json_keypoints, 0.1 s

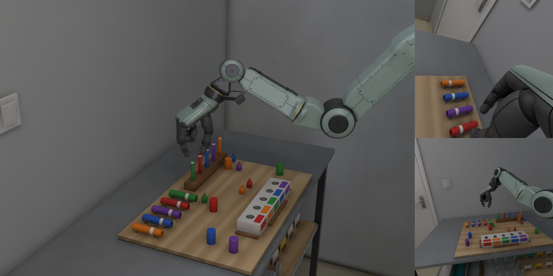R 627 388 218, 0 0 -100, 56 83 0, 17, tips 20 30 149, 20 79 150, 8 52 90, -13 48 80. Base. Camera -293 1582 899, 54 -74 -39, -81 -59 0
{"arm": {"points": [626.8, 388.8, 337.8, 616.4, 373.2, 217.9, 636.9, 403.8, 217.8], "thumb": [19.5, 29.7, 148.9], "index": [20.3, 78.9, 150.2], "middle": [7.9, 52.4, 89.6], "ring": [-13.1, 48.2, 79.8]}, "base": [0.0, 0.0, 0.000]}

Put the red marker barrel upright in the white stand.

{"arm": {"points": [627.3, 395.3, 307.7, 621.4, 382.5, 187.7, 633.2, 407.4, 187.6], "thumb": [19.5, 31.7, 148.9], "index": [20.3, 77.9, 150.2], "middle": [7.9, 53.4, 89.6], "ring": [-14.1, 48.2, 79.8]}, "base": [-0.2, 0.0, 0.000]}
